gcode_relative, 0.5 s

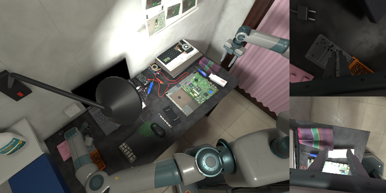R 699 -219 148, 0 1 -100, -87 -49 0, 56. L 334 831 14, 0 0 -100, -35 -94 0, 9. Base. Camera 24 460 1131, 47 -4 -88, -19 -98 -5

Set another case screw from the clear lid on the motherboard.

T2 G91 G1 X2.8 Y-0.8 Z1.2 A0.0 B0.0 C0.0 S9.6
